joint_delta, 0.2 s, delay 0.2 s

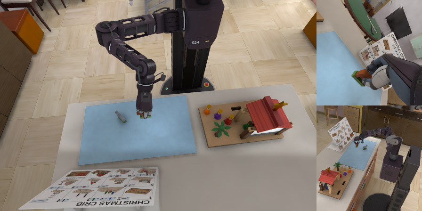R joints 121 70 -117 116 65 -69 43, 496 -313 923, 1 -25 -97, 100 5 0, 11, tips 13 27 104, 20 50 105, 5 50 105, -9 35 47, -19 35 43. Torso joints 536. Base. Camera 841 -234 1597, -48 -3 -87, 7 99 -7

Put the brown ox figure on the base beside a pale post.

R500500500500500500500489t502519493i498489496m500492496r500500500l500500500 B485596500
